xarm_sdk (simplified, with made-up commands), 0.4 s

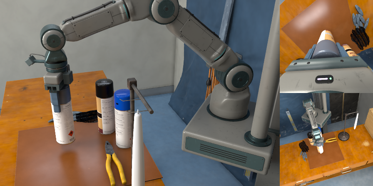R 525 427 1088, 0 1 -100, 36 -93 -1, 66. Camera -126 1104 1575, 42 -79 -45, -89 -46 0
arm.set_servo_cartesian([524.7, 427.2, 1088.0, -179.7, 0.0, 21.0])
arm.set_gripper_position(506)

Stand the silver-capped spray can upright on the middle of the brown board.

arm.set_servo_cartesian([467.0, 414.5, 1068.2, -179.7, 0.2, 21.0])
arm.set_gripper_position(471)
